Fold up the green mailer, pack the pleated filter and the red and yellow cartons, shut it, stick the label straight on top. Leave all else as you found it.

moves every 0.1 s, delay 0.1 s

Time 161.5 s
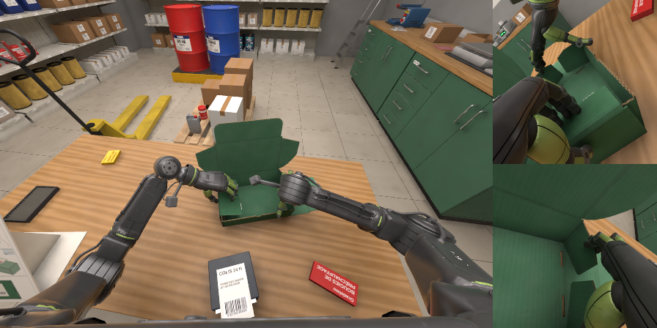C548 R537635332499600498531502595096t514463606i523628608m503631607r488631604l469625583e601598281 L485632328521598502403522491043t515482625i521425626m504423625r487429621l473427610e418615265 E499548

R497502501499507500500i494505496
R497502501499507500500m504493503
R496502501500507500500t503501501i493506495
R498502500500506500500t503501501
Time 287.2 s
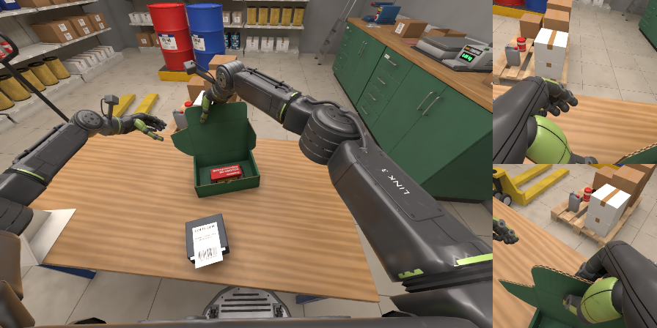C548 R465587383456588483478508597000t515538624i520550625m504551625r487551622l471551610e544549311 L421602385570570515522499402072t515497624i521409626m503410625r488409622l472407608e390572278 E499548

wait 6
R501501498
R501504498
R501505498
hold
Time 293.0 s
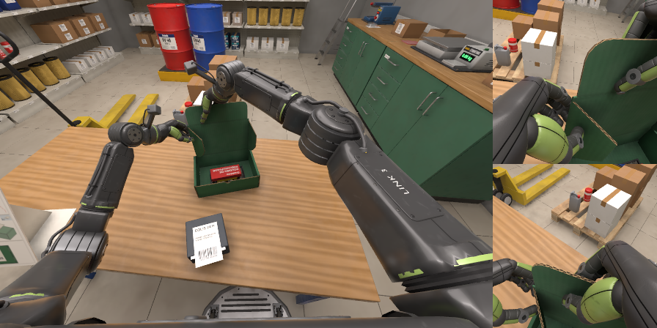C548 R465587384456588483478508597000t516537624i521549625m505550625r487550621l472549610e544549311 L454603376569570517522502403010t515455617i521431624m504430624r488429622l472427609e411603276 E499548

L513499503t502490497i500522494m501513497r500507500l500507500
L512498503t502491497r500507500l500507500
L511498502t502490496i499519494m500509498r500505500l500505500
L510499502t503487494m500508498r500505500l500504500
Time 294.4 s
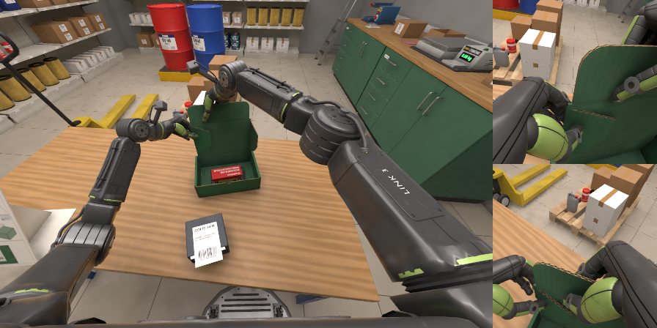C548 R467587385456588484479507598000t515538624i521550625m505550625r487550622l472549609e544549311 L456603380569570517522502403000t514455619i519441624m504440624r488440622l472440609e414602280 E499548

Rt500496500i500504500m500504500r500505500l501503500
Rt501492499i500511499m500511499r500509500l500510500
Rt501479499i501524499m500522500r500524500l500521501 Lm501507497r500505498
Rt500478500i499531497m500525500r500525500l500525501
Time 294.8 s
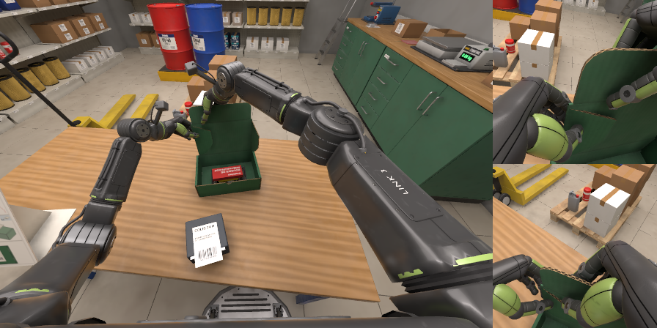C548 R465588384456588483479508597011t515531624i521556626m505558625r487557622l471555609e544549311 L457603380570570517522502402000t515455619i520441624m504440624r488439622l472440609e415602280 E499548

Rt500485500i499521499
Ri499508500r501509500l501513499
Rt500499500i500500501l501508499
hold
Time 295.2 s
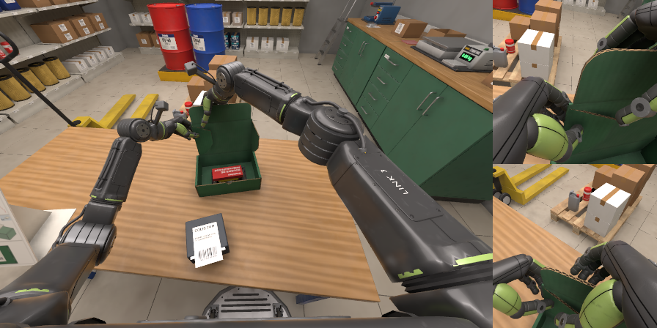C548 R465588384456588483479508597052t515513624i521581625m505580625r487580622l471578610e544549311 L457603380570570517522502402000t515455619i520441624m504440624r488440622l472440609e415602280 E499548

Rm499500500l501502500
hold
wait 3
R505493499
R514476503
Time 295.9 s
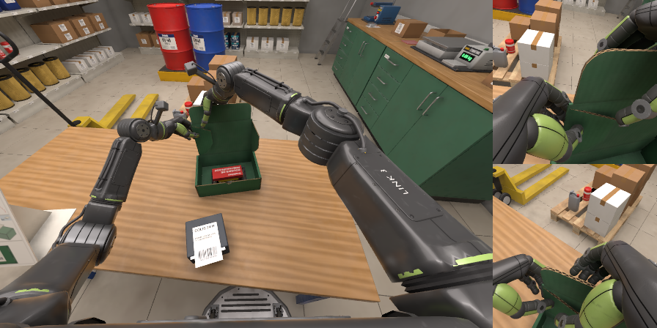C548 R465588384456588483479509597052t515513624i521580625m504580625r488581622l472583609e544549311 L458603380570570517522502402000t515455619i520441624m504440624r488440622l472440609e415602280 E499548

R522460507 Lt503478489i500519493m500510497l500503500
R526453507
R529458505500500501500e510478499
R536470504500500503500e524486502 Lt503478488i500520492m501511495
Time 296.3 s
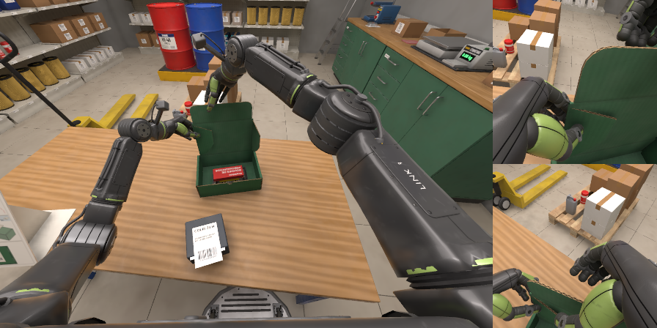C548 R474572387455587483479508597052t515513624i521580625m504580625r488581622l472583609e547543311 L458603380570570517521502402000t515454620i519440625m504440625r488440621l472442609e415602280 E499548

R544482503500501504500
R550495500499501506500
R552503498499501507500
R552505498500501506500 L501501499
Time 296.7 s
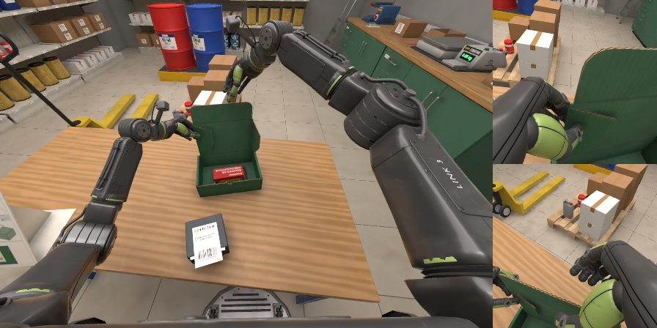C548 R493566388449584483480507598052t515513624i521580625m504580625r488581622l472583609e564541312 L458603380570570517521502402000t515454620i518441625m504440625r488441621l472442609e415602280 E499548

R552505498500501506500e545512492
R551505498499501507500
R549511498499501507500t500502500i500499500m500499500r500499500l500499500
R543523499499501507500
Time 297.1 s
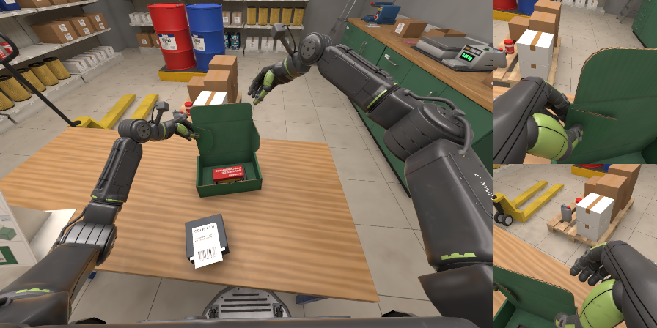C548 R514569388440579484481505598052t515513624i521580625m504580625r488581622l472583609e584547308 L458603380570570517521502402000t515454620i518441625m504440625r488441621l472442609e414602280 E499548

R531534500500501507500
R515544501500501506500 Lt503477487i502520491r500503499
R502548502500501505500
R497549502500501505500e495527499
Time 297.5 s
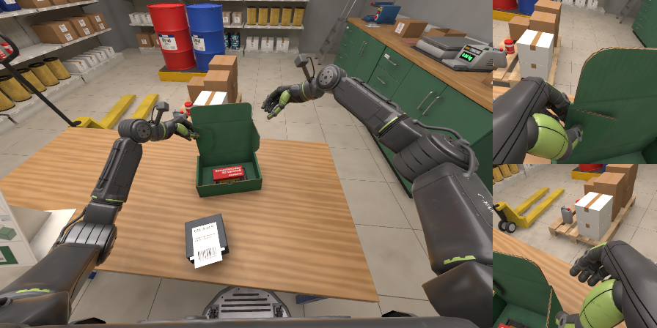C548 R525585389433573485482504598050t515514624i521579625m504579625r488580622l472582609e594559304 L458603380570570517521502402000t515454620i521441625m505440625r487441621l472442609e414602280 E499548

R492544500500501504500
R485533497
R483521496500500501500
R490509497 Lm500511494r501501500
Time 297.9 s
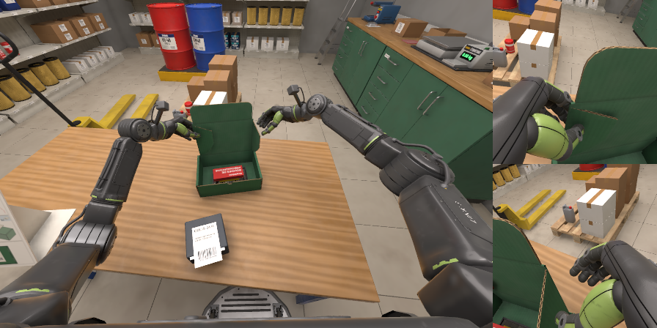C548 R521601389430570486483503599050t515514624i521579625m504579625r488580622l472582609e592569303 L458603380570570517522502402000t516454620i522441625m505440625r487442621l472442609e414602280 E499548

hold
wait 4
R501498498
hold
R501499499
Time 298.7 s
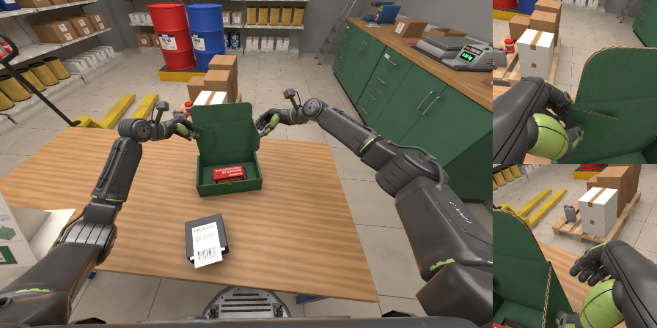C548 R519603388430569485483503598050t515514624i521579625m504579625r488580622l472582609e591570303 L458603380570570517521502402000t516455620i523441625m505440625r488442621l472442609e414602280 E499548

hold
hold
R497499494500502500500t500502500i500499500m500499500r500497500l500497500
R494499490500504500500t500510499i500495499m500497499r500495500l500495500
R491499490t500505500i500495500m500495500
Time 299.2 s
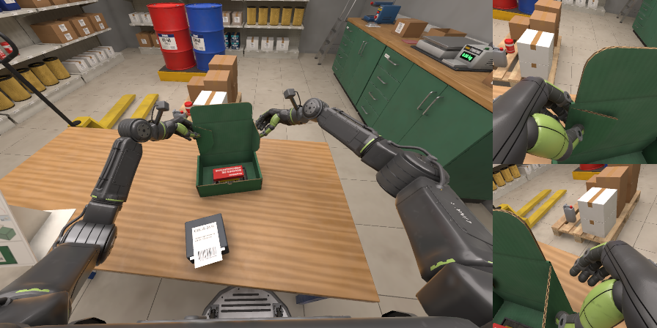C548 R518603388429570486484503599049t515515624i521579625m504579625r488580622l472581609e592570303 L458603380570570517521502402000t516455620i523441625m505440625r488442621l472442609e414602280 E499548

R489498493t500503500i500498500m500499500r500495500l500496500
R489498496t501513498i500493500m500496500l500496500 Lt501477487i497520491r500500501
R489499498t502521495i500489498m500494499r500496500l500496500
R489499498t503531490i500482496m501490498
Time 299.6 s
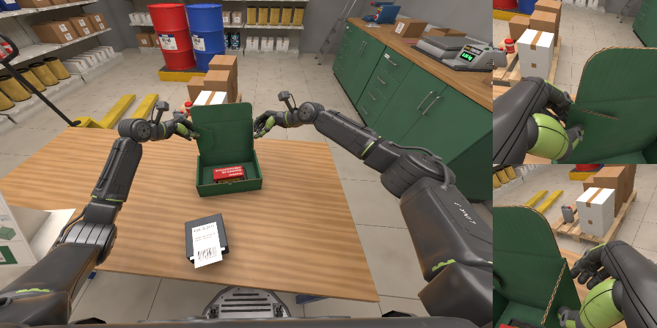C548 R514603385429570488486503599037t515523624i521575625m504575625r488573622l472575609e593570302 L458603380570570517521502402000t516455620i521441625m505440625r488441621l472442609e414602280 E499548

R489499498 Lr500504499
R489499500
R490499501i499491497m500498499
R491498501t502513494i499484495m500492498r500492500l501492500
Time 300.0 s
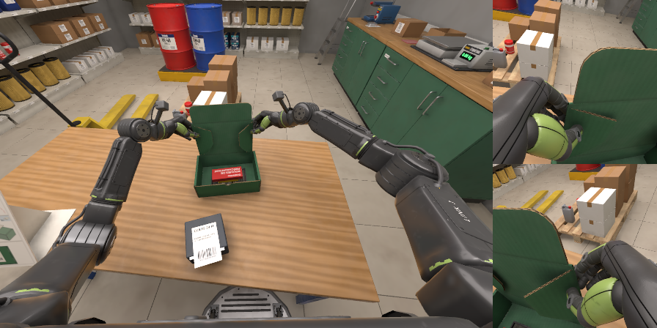C548 R510603386429570488487503599003t516546617i521563623m505566623r488571622l472573609e590570304 L457602381569570517521502402000t514454620i517441625m504440625r487440622l472442609e414602280 E499548

R491498501m500491498r500491500l501491500
R492499501t503514494i500484495
R492499500t503516493r500496499l500496500
R492498500t504517492i500486495m500495499r500497499l500497500
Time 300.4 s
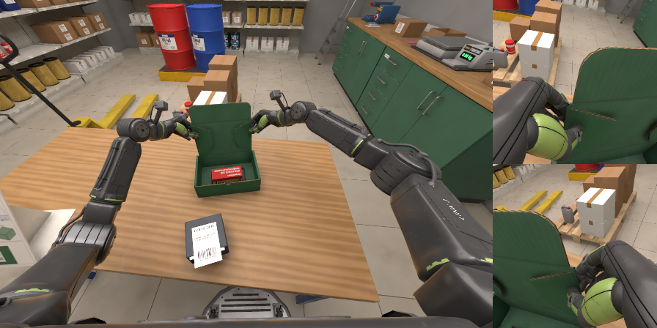C548 R509603387429570489487503599000t515546618i520560622m505561622r488564622l473566609e588570305 L457602381569570517522502402000t514454620i517441625m504440625r487441622l472442609e414602280 E499548

R493498500t504518492i500485495m500494499r500497500l500497500
R494499500t504518491i500484494m500493498
Ri501483494m500492497r500498500l500498500
R495499498t504519490i501482494m500491497r500498500l500498500
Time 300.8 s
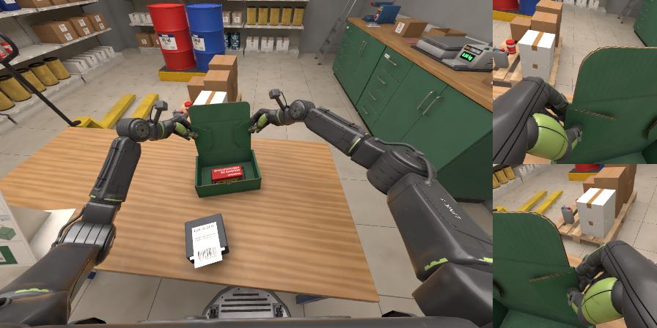C548 R508603389429570489487503599000t515547619i519560623m504561624r488560622l473561609e586570305 L457602381569570517522502402000t514454620i517441625m504440625r487441622l472442609e414602280 E499548

hold
hold
Rt504522489i499482493m501491497r500498500l500498500
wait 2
R490500498499497500500t503519490i500483493m500491496r500499500l500499500 Lt502480490i503519492r501503500
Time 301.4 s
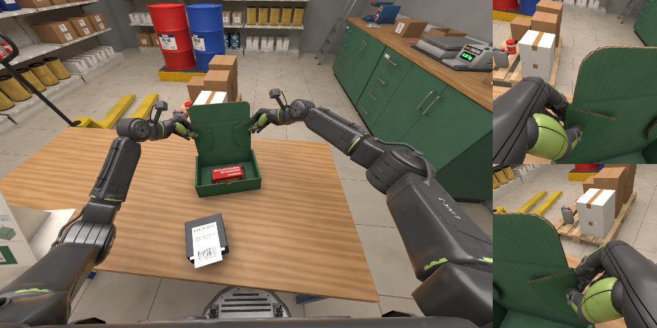C548 R509603390429570489487503599000t516546620i520559624m505560625r488556622l472558609e586570305 L457602381569570517522502402000t514454620i517441625m504440625r487441622l472442609e414602280 E499548

R486500499498496500500t502512494i500489496m500494497 Lt501486494i503516494m500509496r501502500
R487499496498497500500t501504498i500496499m500498499 Lt500490496i503514495m500507497
R490500490t500499500i499501500m500501500r500502500l500502500 Lt500492497i502512496m500506497
R493500486t501497500i500503500m500503500r500504500l500504500 Lt499494498i501510497m500505498r500501500
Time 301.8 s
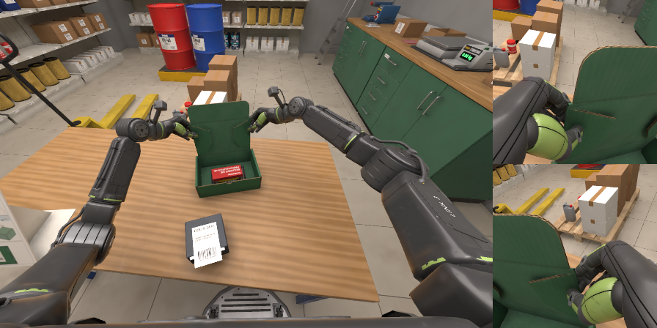C548 R507603390430570486485505599000t514545620i521560625m505561625r488555622l472557609e583569306 L456603381569570517522502403000t514455620i520441625m504441625r488441622l472442609e414602280 E499548

R498500486t502499500i500501500m500501500r500503500l500502500 Lt499495498i500508497
R503500488t502499500i500501500m500502500r500504501l500503500e509499497 Lt499495498i500507497m500504498
R507500491t502492502i500505500m500506500r500512501l500508500 Lt500496499i500506498
R512499494t502485503i500508500m500507500r500513500 Lm501503499
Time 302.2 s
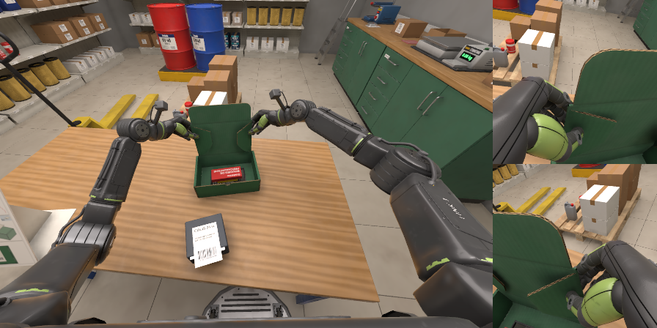C548 R508603386430570486485505599006t514542620i520563625m504563625r488558621l472560609e588569305 L457603380569570517522502402001t513457621i521442625m503441624r488441623l472442609e414602280 E499548

R516499498t502482503i500508499m500506500r500510500l500509500 Lt500495498i500504498m501502499
R519499502t501484502i500507500m500504500r500506500l500508500
R520499505t500490501m500504500r500505500l500508500 Lt500493498i499505499m500503499l500501500
R524498507t499484501i500514501m500515501r500513500l500517500 Li499505499
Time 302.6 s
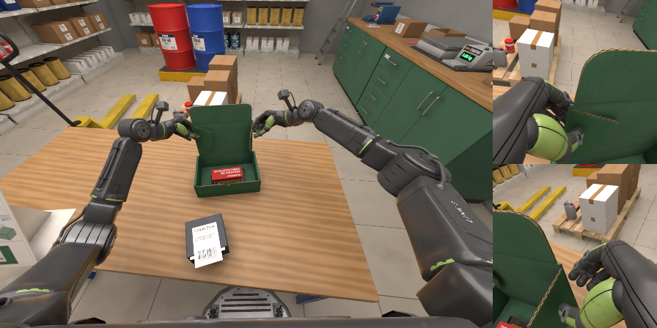C548 R515603386430570485484505599035t516522624i521573625m504571625r488572622l472573609e591570303 L458603381570570516521502402001t513458621i522442624m504441624r488441623l472443609e414602280 E499548

R528497507t499480501i500519501m500519501r500516501l500519499 Lt501494498
R530496507m500517500r500516500l501514498
R529495506500500499500r500511499l501507498 L502501498501500500500
R523488498504501494500i500502499l500503499 L503501492506501498500
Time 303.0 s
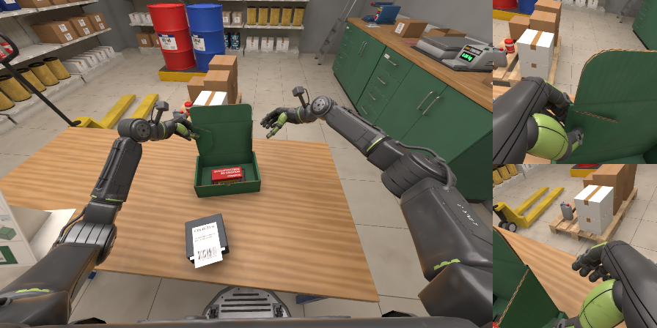C548 R527602389430570485484505599073t515503625i521592626m504591626r488590622l473592608e593570302 L458603380570570517521502402001t513458621i521442625m504441625r488441623l472443609e414602280 E499548

R516479489508502490500r500502500 L503502485512501497500
R512474483510502487500e528478488 L503503481515501496500
R511475483510502487500e524475489 L503504481515502496500
R508477484510503487500 L503505483515502496500
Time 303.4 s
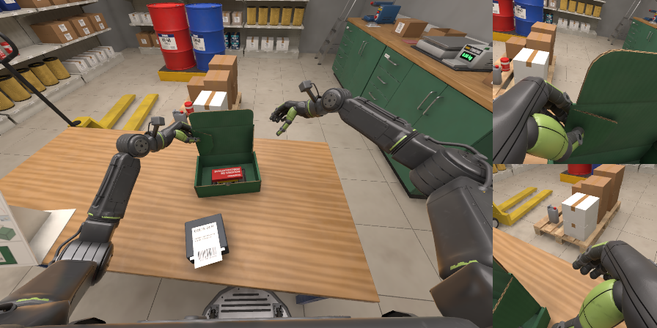C548 R534594386442581496487496599077t515501625i521593625m504593625r487593622l472594607e603564298 L458603375573563527520518404001t514458621i521442625m504441625r488440623l472443609e413608271 E499548

R503479484510503487500 L503506484515502496500
R493480482510502487500 L502507484514503496500
R482481481510502487500 L502509483513504496500
R468486482509502489500 L502509484511504496500
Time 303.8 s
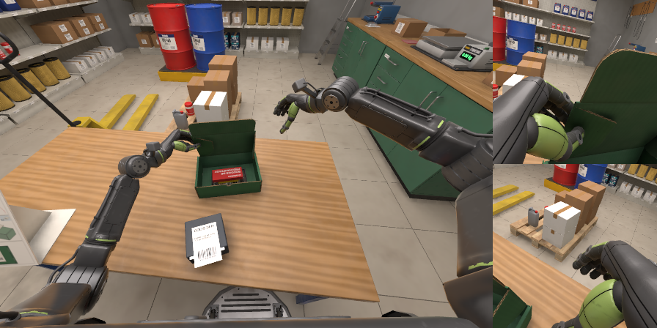C548 R534585379458590511489483598077t515501625i521593625m504593625r488593622l472594607e610555294 L459605369577552537518538409001t514457621i521441625m504441624r488441623l472443609e412614260 E499548

R457490483507501491500 L502510485510503496500
R452493484506501491500 L503511486509503496500t501494498m500502499r500502499
R452493485506502492500e467491521 L503511486509503497500
R451494484507502492500 L503512487509503499500
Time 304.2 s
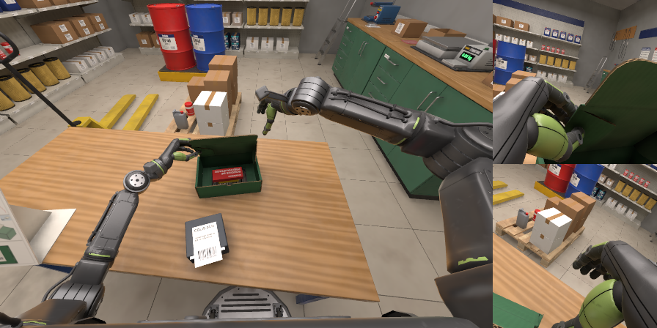C548 R516582373472594522488474596077t515501625i521593625m504593625r488593622l472594607e602552300 L460608364581542540516550415001t514458621i521442625m504440624r487439623l472443609e412617252 E499548

R452493483507501492500 L503513487509502501500
R452493483506501492500 L503513488510501502500
R453494485506501492500e451490515 L503513489511501502500t502492498m500503500
R453497486506501493500e448490512 L502509493507501501500
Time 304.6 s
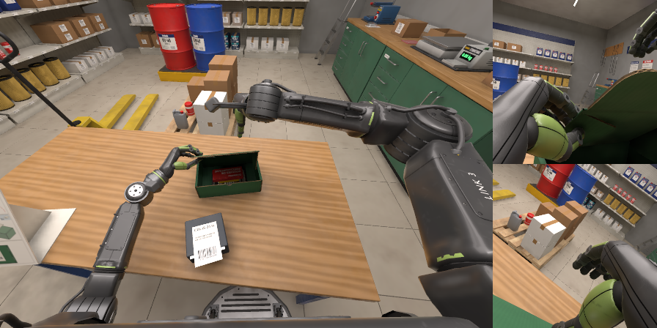C548 R496579367484594531487467593077t515501625i521593625m504593625r488593622l472594607e584548309 L461612359582537544513563423002t514458622i521443625m504440624r487438623l472443609e420623246 E499548

R453499487505501494500e449492508
R453503488504501495500 Lt502491496l501501500
R457505490503501496500
R474503494
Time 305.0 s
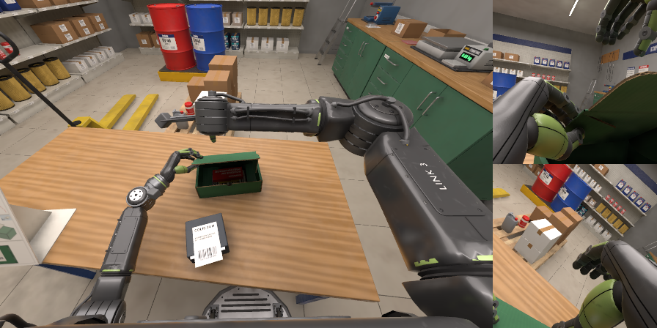C548 R475580362493592537485462591077t515501625i521593625m504593625r488593622l472594607e562545313 L461614358582535545512566426002t514458622i521443625m504440625r487438623l472444609e425625245 E499548

R493500497 L502501500
R502499499
hold
hold
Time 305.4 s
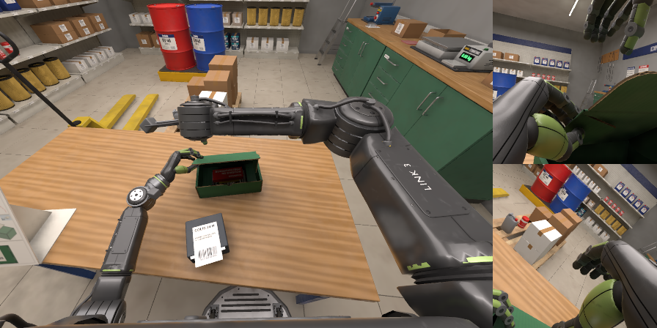C548 R471581361494592538485461591077t515501625i521593625m504593625r488593622l472594607e555546313 L461614358582535545512566426001t514458622i521443625m504440625r487438623l473444609e425625245 E499548

hold
R504510484500502500500 Lt504481492i499509497m500506498r501505498
R507520469499505500500e498507500 Lt506470484i499515494m501509497r501507498
R507523469498504500500 Lt507468481i499517493m501510496e499500500
R504521476497502500500 Lm501511495l500501500
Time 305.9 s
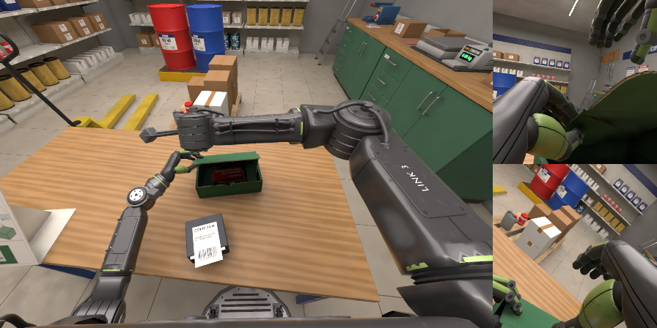C548 R472584356495592538487462591077t515501625i521593625m504593625r488593622l472594607e555547313 L461614358582535545512566426001t514458622i521443625m504440625r488438623l473444609e425625244 E499548

R503519485492500499500 Lt507469481i499518492m500512495r501508497
R502521490487500498500
R502519494486500498500t500497499 Lt507468480
R502521495486500498500t500495499 Li502516493
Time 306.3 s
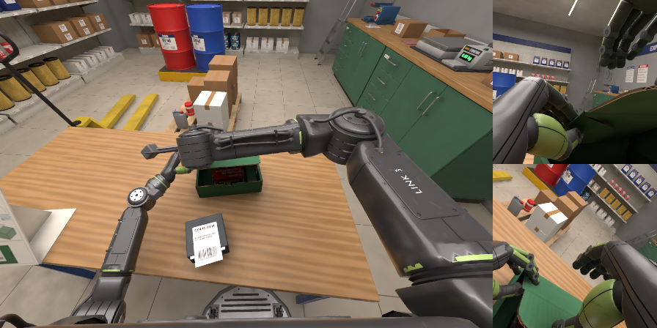C548 R473594347497596527489473596073t515505625i521593625m504593625r488593622l472594607e554551313 L462615358582536545512566426000t513457622i518444625m503441625r488438623l473445609e425625244 E499548

R502522498486500498500t500493499
R503522499486500499500t499492499 Lt509467480i502514494m501510496r500507497
R505521501488500499500t498492499
R506520502490500499500t498492499 Lt510465479
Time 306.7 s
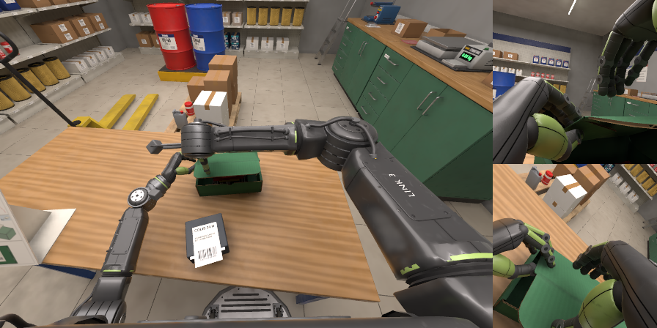C548 R473603346499600506489494599073t517504625i521593625m504593625r488593622l472594607e554556312 L462616357582536545512566426000t512459622i521446624m503441625r488437623l473445609e425625244 E499548

R506516503496500499500t497494499
R506513503503499500500t498500500i500499500r500498500l500499501
R506510502509499501500t499509501i500496501m500499500
R507507502513500501500t499517501i500493501m500497500r500495500l500496501 Lt510465478r500507498
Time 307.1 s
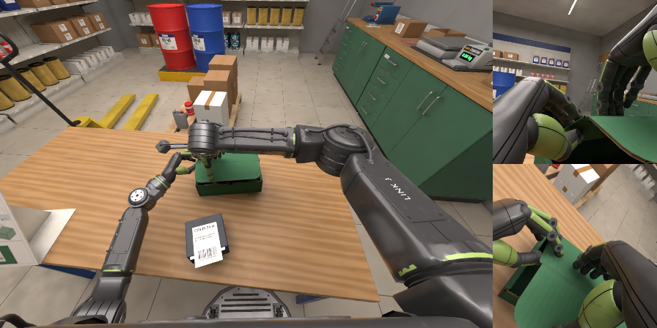C548 R475610346500600497489503599081t516497624i521593625m504593625r488593622l472594607e555560312 L462616357582536545512566426000t513459622i522446624m504441626r488437623l473445609e425625244 E499548

R505506501514500501500t500528499i500487500m500493499e505502500
R504506502513500501500t499519500i500491500m500496500r500496500l500497501
R503506502513500502500t499510500i500494500r500496500l500497501
R503506502513500502500t499499500i499498500m500499500
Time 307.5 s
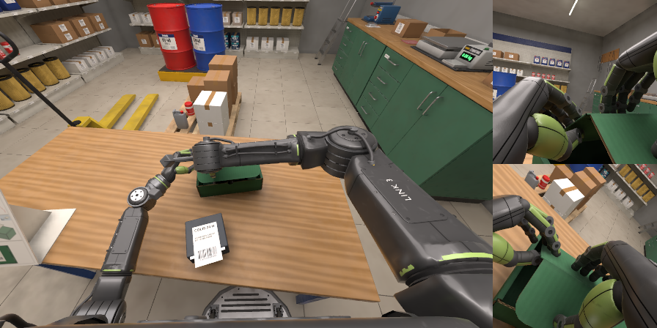C548 R476612348498599516488484598061t516512625i521588625m504589625r488588622l472590609e557561312 L462615358582536545512566426000t513458622i522445625m504441625r487438623l473445609e425625244 E499548

R503505502512501501500 Lt510465478r501506498
R502505503512501501500
R501504503512500501500t498500500
R502503502511500501500t499500500
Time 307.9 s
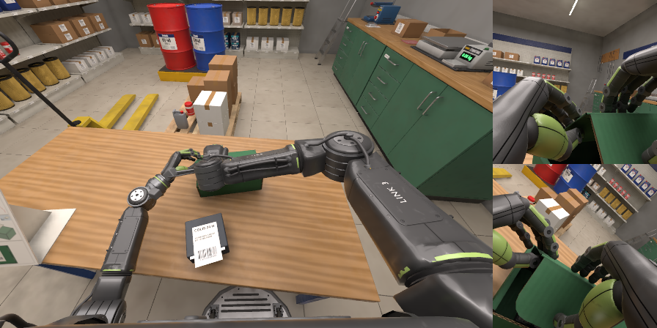C548 R476614350496594534490466594061t516511625i521586625m504588625r488585622l472587609e557564312 L462615358582536545512566426000t514458622i522445625m504441625r488438622l473445609e425625244 E499548

R502502502510500501500
R501501502509500501500e497503499 Lt510465477
hold
R501500501
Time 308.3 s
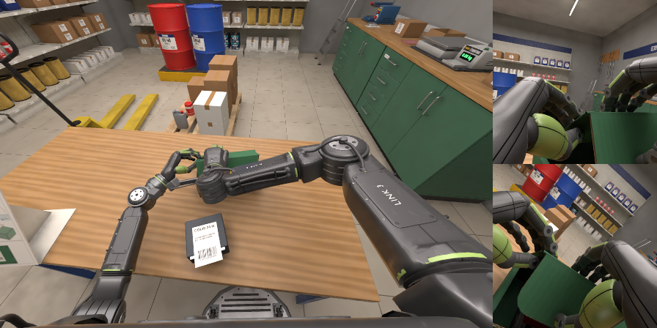C548 R476615351495589545490455589061t516511624i520586625m504588625r488585622l472587609e556566311 L461615358582535545512566426000t514458622i522445625m504441625r488438622l473445609e425625244 E499548

hold
R501499499500500500500 L501499499500500500500
Lt510465477i497516493m501511495
Rt500505500i500494500m500495500r500495500l500494500
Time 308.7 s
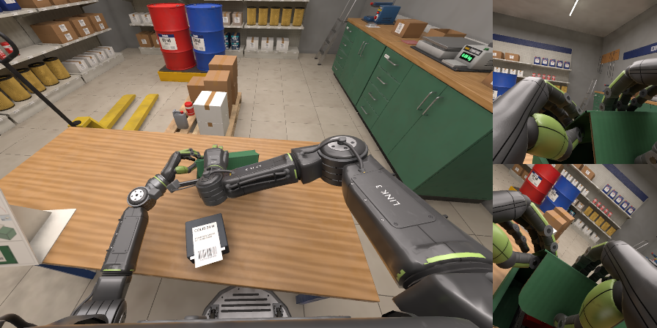C548 R476615351495588547490453588061t516511624i520586625m504588625r488585622l472587609e556566311 L461615358582535546513566426000t514457622i522444625m504441626r488438622l473445609e426625245 E499548

hold
Rt500505500r500499500 Lt511465477i500515494
Rt500506500r500499500l500498500
R502500501501500500500i500496500
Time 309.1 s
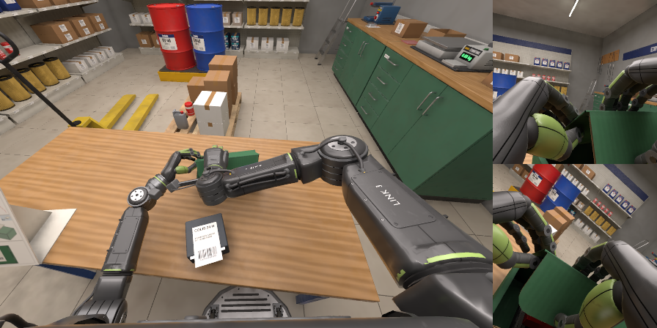C548 R476615351495588546490453588057t515512624i521584626m504585625r488583622l472581609e556566311 L462615358582535546512567427000t514457621i519444625m504441625r488438622l473445609e426625245 E499548

R502501502502500500500 L500501498498500500500
Rm500498500
R502500501502500501500
hold
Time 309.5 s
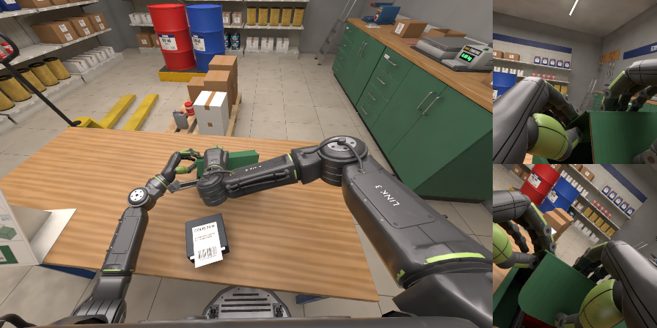C548 R476615352495588547490452587056t516512625i521583626m505584625r488583622l472580610e556566311 L461615358582536545512566426000t514457621i519443625m504440626r488438623l473445609e425625245 E499548

R502500501
hold
R503501503498500499500t499507499
R504501505496500499500i500496500m500498500l500499500
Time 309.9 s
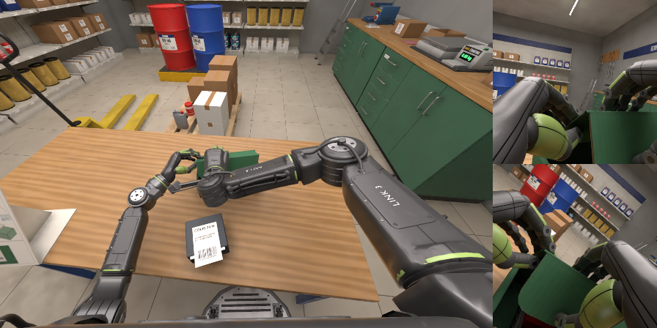C548 R476615352494587548490451587056t516512625i521583626m505584625r488583622l472580610e556567311 L461615358582536545512566426000t514457621i519443625m504440626r488437623l473445609e425625245 E499548

R504502505499500500500
R503502504504500501500r500499500
R503503503508500501500
R503502503510500501500t498506500
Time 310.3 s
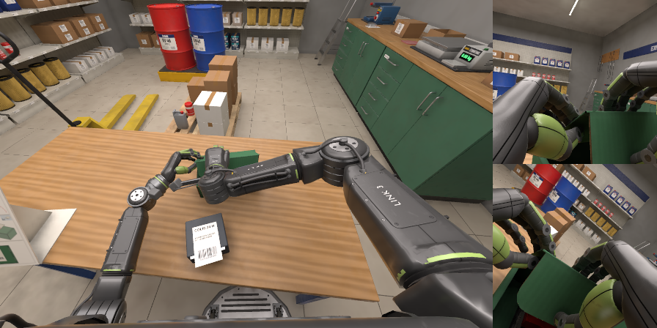C548 R476616353494588547490453588054t516513624i521582626m505583625r488583622l472580610e557567311 L461615358582536545512566426000t514457621i519443625m504440626r488437623l473445609e425625245 E499548

R502501503r500499500
R502500503 Li501515494r500505499
hold
R502499502501501500500 L500499498499501499500
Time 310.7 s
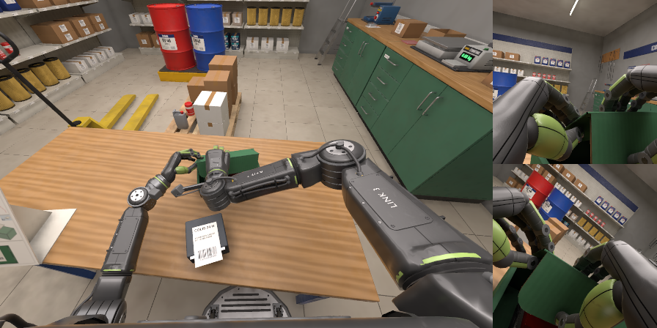C548 R476616354493584554490445583053t515514624i521581626m505582625r488582622l472580610e556569311 L461615358581536546513566426000t514457621i520443625m504440626r488437623l473445609e425625245 E499548

hold
Rt500506500 Li498516493m500512494r500506498
Rr500499499
R502501502499499499500 L501500496501500500500
